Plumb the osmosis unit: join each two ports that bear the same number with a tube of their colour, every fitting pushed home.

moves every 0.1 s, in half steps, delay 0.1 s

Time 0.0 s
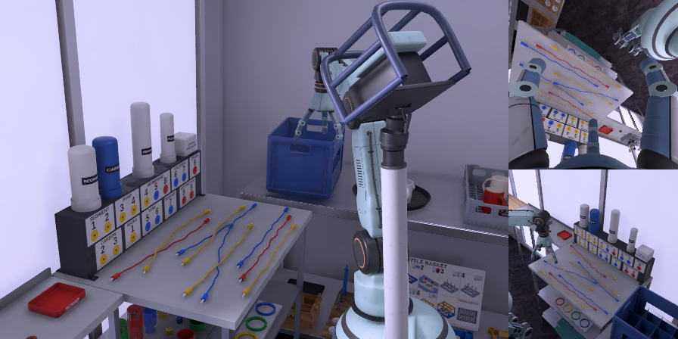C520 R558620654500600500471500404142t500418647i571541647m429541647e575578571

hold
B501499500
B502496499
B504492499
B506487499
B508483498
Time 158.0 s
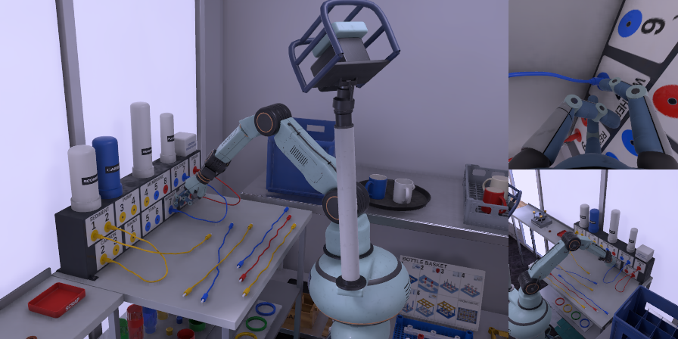C520 R430715727444582512430445546029t500528603i517509646m483509647e518611674

R521474468505538483500
R522484460508538485500
R524496456510538488500
R526504456511538490500
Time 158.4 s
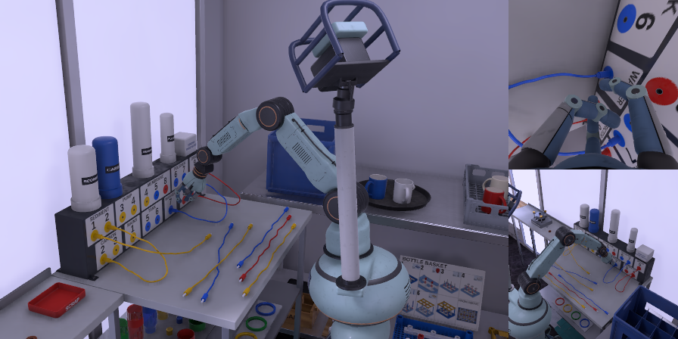C520 R435709721460587528438452562029t500528603i517509646m483509647e519604665

R526506456512538496500
R526508458511540508500
R527512453512542514500
R528512447508548511500
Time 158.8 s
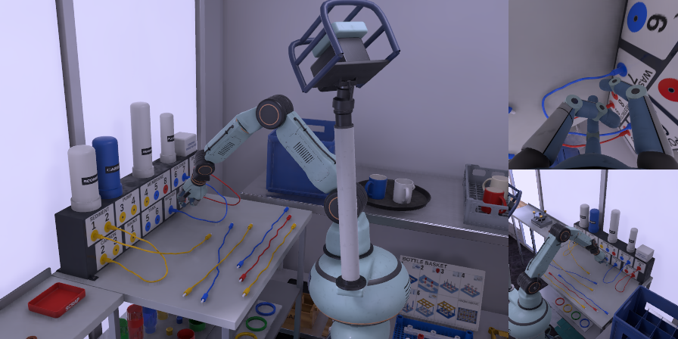C520 R440710711471585545457447573029t500528603i517509646m483509647e519600656

R533514438501556506500
R536518434494562499500
R538518433489564494500
R537518436487560494500
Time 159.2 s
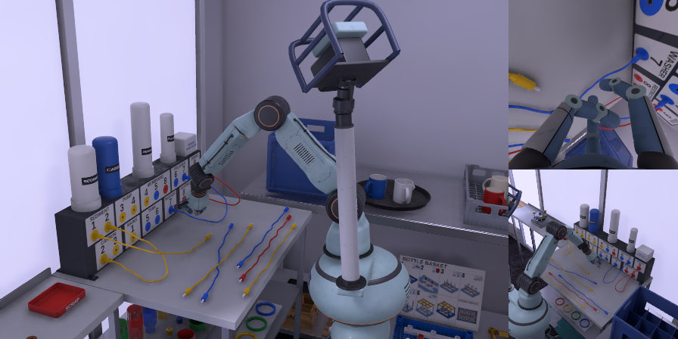C520 R448713698488583555491444583029t500528603i517509646m483509647e516600648

R535518438487558496500
R532514445490550498500
R527512451491540497500
R517510469493524497500
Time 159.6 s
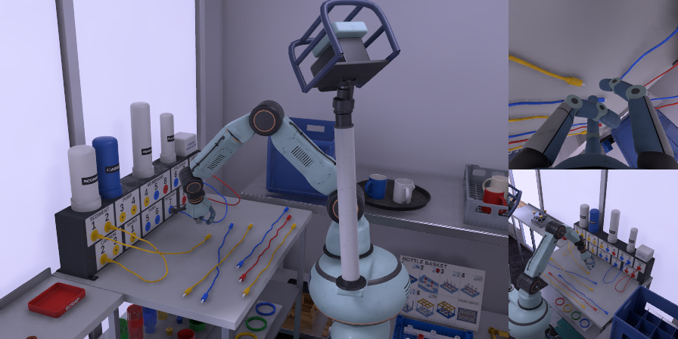C520 R456717685512587547525451583029t500528603i517509646m483509647e512603644

R506504489
hold
hold
hold
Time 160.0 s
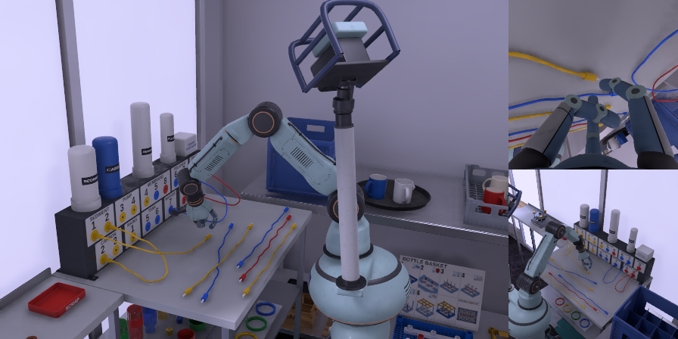C520 R459718680518588543533453582029t500528603i517509646m483509647e511604643

hold
R502518502500502500500
R505534505
R503538506500502500500
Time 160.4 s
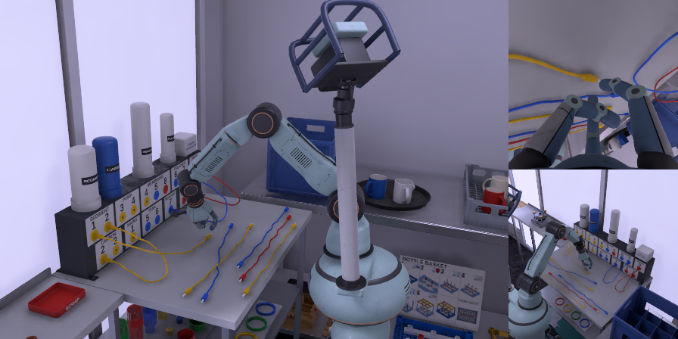C520 R459720681519588543534453581029t500528603i517509646m483509647e510605643

R503536504
R500530502
R502522500
R500510500
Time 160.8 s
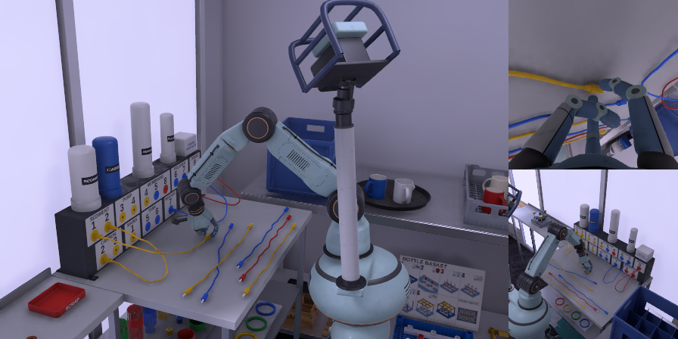C520 R460728682519588543535453581029t500528603i517509646m483509647e507609645

hold
hold
hold
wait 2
Ri492495500m509496500
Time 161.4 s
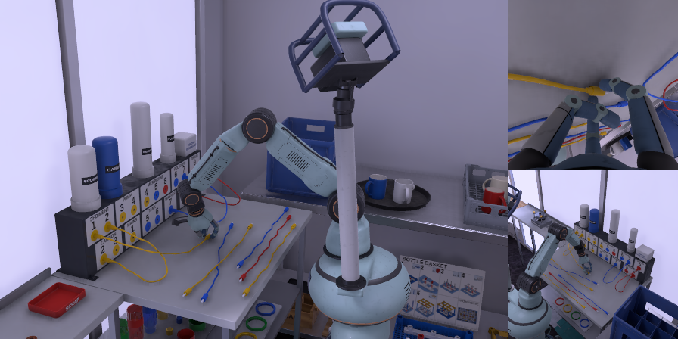C520 R460728682519588543535453581029t500528603i517509646m483509647e507610645

Ri483491493m517491493
Ri483490492m518490492
Ri480490488m520489487
Ri479492487m521492487
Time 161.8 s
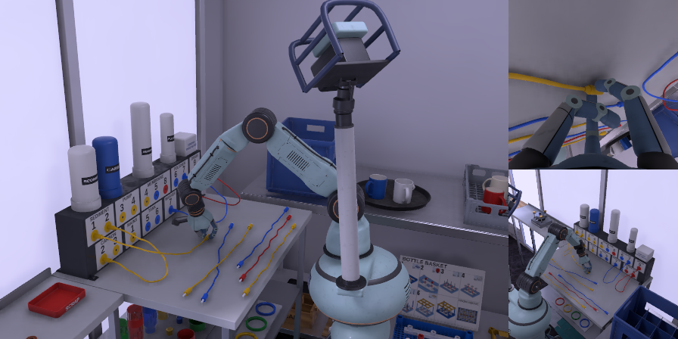C520 R460728682519588543535453581020t500528603i512503646m488503646e507609645

Ri479495488m520495488
Rm520497489
Ri480497489
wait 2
R500500500
R498492498
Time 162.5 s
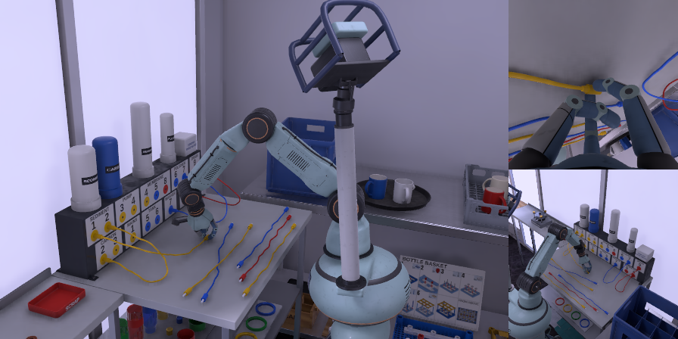C520 R460728682519588543535453581018t500528603i512501645m488501645e507609645

R491480491
R481468483500496500500
R472456474499478494500
R467450469496460488500
